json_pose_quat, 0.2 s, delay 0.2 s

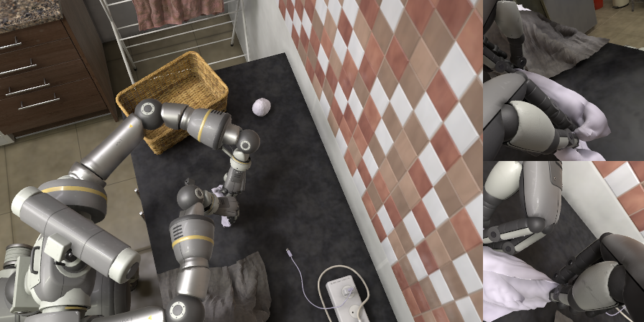R 685 138 146, 2 -14 -99, 98 17 0, 0, tips 13 39 104, 21 45 106, 3 36 104, -11 38 102, -23 40 92. L 674 229 110, -35 4 -93, 17 99 -2, 0, tips 11 -33 106, 16 -43 105, 4 -42 106, -11 -38 102, -23 -40 92. Camera 708 -334 1529, 2 42 -91, 99 -10 -2
{"right": {"position": [0.685, 0.138, 0.146], "rotation": [0.052, 0.641, 0.764, -0.046], "gripper": 0.000, "thumb": [0.013, 0.039, 0.104], "index": [0.021, 0.045, 0.106], "middle": [0.003, 0.036, 0.104], "ring": [-0.011, 0.038, 0.102], "little": [-0.023, 0.040, 0.092]}, "left": {"position": [0.674, 0.229, 0.110], "rotation": [0.181, -0.084, -0.980, -0.004], "gripper": 0.000, "thumb": [0.011, -0.033, 0.106], "index": [0.016, -0.043, 0.105], "middle": [0.004, -0.042, 0.106], "ring": [-0.011, -0.038, 0.102], "little": [-0.023, -0.040, 0.092]}}

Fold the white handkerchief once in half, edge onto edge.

{"right": {"position": [0.735, 0.139, 0.119], "rotation": [0.052, 0.641, 0.764, -0.044], "thumb": [0.015, 0.056, 0.097], "index": [0.017, 0.032, 0.101], "middle": [0.004, 0.033, 0.103]}, "left": {"position": [0.724, 0.229, 0.086], "rotation": [0.127, -0.067, -0.990, -0.008], "thumb": [0.014, -0.056, 0.097], "index": [0.016, -0.030, 0.101], "middle": [0.004, -0.036, 0.103], "ring": [-0.011, -0.039, 0.102], "little": [-0.023, -0.041, 0.092]}}
